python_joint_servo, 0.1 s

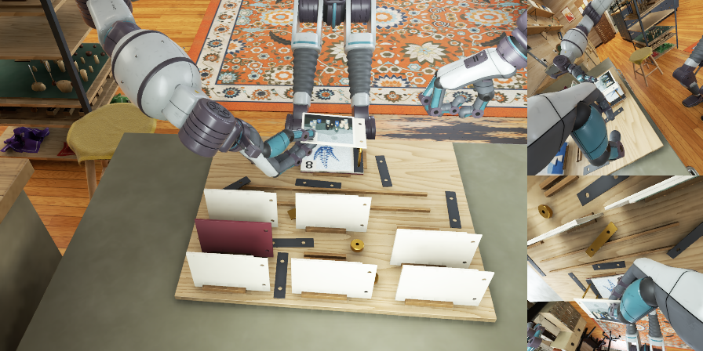R joints 111 44 -95 89 -46 78 -94, 641 -58 101, -63 77 -5, 0 -7 -100, 0, tips 21 45 153, 30 66 154, 6 66 154. L joints 112 69 -85 115 113 -63 -51, 598 237 138, 0 0 -100, 0 100 0, 13, tips 24 -34 134, 26 -81 135, 9 -54 93. Torso joints 370. Base. Camera 1431 -30 772, -71 -11 -70, -11 99 -5
right.servo_j([1.930, 0.776, -1.665, 1.561, -0.810, 1.355, -1.637])
right.gripper.move(0.000)
right.move_thumb(0.021, 0.045, 0.153)
right.move_index(0.030, 0.066, 0.154)
right.move_middle(0.006, 0.066, 0.154)
left.servo_j([1.954, 1.201, -1.476, 2.006, 1.979, -1.096, -0.898])
left.gripper.move(0.013)
left.move_thumb(0.024, -0.034, 0.134)
left.move_index(0.026, -0.081, 0.135)
left.move_middle(0.009, -0.054, 0.093)
torso.move(0.370)
base.move(0.000, 0.000, 0.000)

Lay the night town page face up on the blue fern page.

right.servo_j([1.921, 0.779, -1.668, 1.562, -0.806, 1.337, -1.651])
right.move_thumb(0.022, 0.057, 0.149)
right.move_index(0.030, 0.059, 0.151)
right.move_middle(0.006, 0.062, 0.152)
left.move_middle(0.009, -0.054, 0.092)
